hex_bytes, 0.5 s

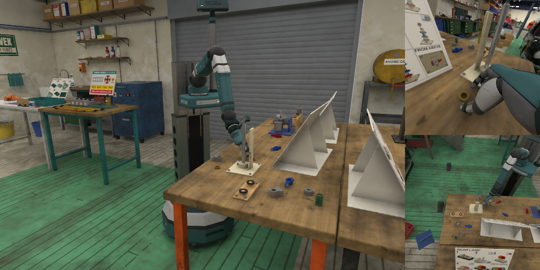R 223 443 1257, 51 85 -13, -25 0 -97, 28, tips 15 17 125, 15 76 126, 6 44 74. Base. Camera 471, -1 26 97, 100 2 0

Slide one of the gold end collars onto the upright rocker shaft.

81580F8C68167FE7EEB4A800800800800800800800800800800800800
